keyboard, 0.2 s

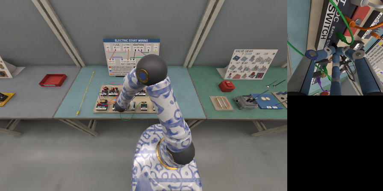R -105 699 396, 9 85 51, 16 -52 84, 3, tips 0 -8 146, 7 7 146, -8 7 145. Base. Head 0 55. Camera 769, 0 82 57, 100 0 0

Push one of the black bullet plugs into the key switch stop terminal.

> r6 w2 x3 index 1 1 1
